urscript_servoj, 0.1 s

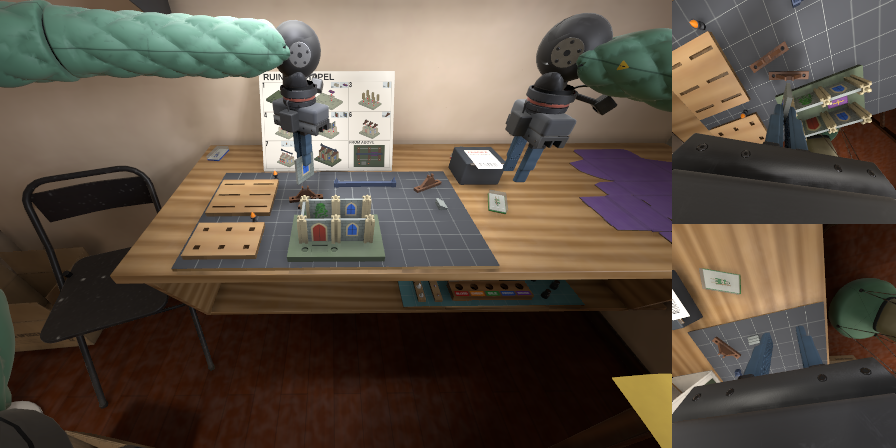R joints 104 51 -90 112 -79 97 -42, 705 -223 182, 1 -1 -100, -97 -23 0, 34. L joints 117 50 -108 115 107 -86 40, 685 214 169, 0 1 -100, -37 -93 -1, 5. Torso joints 514. Camera 145 19 463, 74 17 -65, 22 -98 0
servoj([1.8070, 0.8945, -1.5649, 1.9601, -1.3763, 1.6875, -0.7250]) # right
rq_move(177) # right
servoj([2.0502, 0.8769, -1.8822, 2.0110, 1.8605, -1.5054, 0.6988]) # left
rq_move(244) # left
set_torso([0.514])

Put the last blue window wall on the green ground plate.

servoj([2.0700, 0.8087, -1.8761, 2.0267, 1.8965, -1.4819, 0.9482]) # left
rq_move(255) # left
